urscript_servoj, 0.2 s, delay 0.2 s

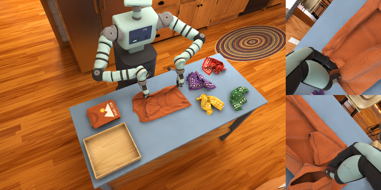R joints 57 48 -55 114 79 -109 108, 463 -133 931, -19 1 -98, 98 -5 -19, 0, tips 14 39 102, 16 47 105, 3 41 102. L joints 64 54 -65 112 77 -93 100, 478 148 924, -18 0 -98, -98 0 18, 0, tips 14 -38 101, 18 -49 105, 3 -45 103. Torso joints 284. Base. Camera 1168 -522 2098, -50 27 -82, 43 90 3
servoj([0.9910, 0.8294, -0.9679, 1.9932, 1.3847, -1.8985, 1.8824]) # right
rq_move(255) # right
set_thumb([0.014, 0.039, 0.102]) # right
set_index([0.016, 0.047, 0.105]) # right
set_middle([0.003, 0.041, 0.102]) # right
servoj([1.1144, 0.9343, -1.1426, 1.9470, 1.3521, -1.6291, 1.7529]) # left
rq_move(255) # left
set_thumb([0.014, -0.038, 0.101]) # left
set_index([0.018, -0.049, 0.105]) # left
set_middle([0.003, -0.045, 0.103]) # left
set_torso([0.284])
set_base([0.000, 0.000, 0.0000])

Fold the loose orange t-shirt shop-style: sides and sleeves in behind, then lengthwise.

servoj([1.0431, 0.7820, -0.9454, 1.7913, 1.5106, -1.8472, 1.6469]) # right
set_thumb([0.016, 0.058, 0.092]) # right
set_index([0.016, 0.029, 0.097]) # right
set_middle([0.004, 0.038, 0.100]) # right
servoj([1.1638, 0.8696, -1.1376, 1.7495, 1.5095, -1.6229, 1.6095]) # left
set_thumb([0.016, -0.057, 0.092]) # left
set_index([0.017, -0.032, 0.097]) # left
set_middle([0.004, -0.041, 0.101]) # left
